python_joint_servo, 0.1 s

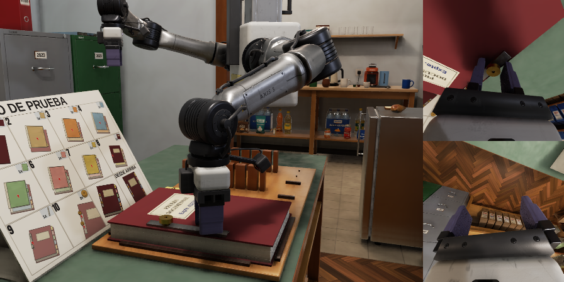R joints 103 -1 -81 74 -80 102 -104, 508 102 330, 0 0 -100, 0 100 0, 94. L joints 17 93 -41 63 104 -70 -29, 311 796 68, 0 1 -100, -4 100 1, 32. Torso joints 331. Base. Camera 405 1439 340, -15 -97 -20, -99 15 0
right.servo_j([1.802, -0.011, -1.414, 1.284, -1.388, 1.781, -1.809])
right.gripper.move(0.094)
left.servo_j([0.290, 1.622, -0.711, 1.093, 1.813, -1.223, -0.499])
left.gripper.move(0.032)
torso.move(0.331)
base.move(0.000, 0.000, 0.000)

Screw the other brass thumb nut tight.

left.servo_j([0.280, 1.626, -0.710, 1.096, 1.825, -1.213, 0.031])
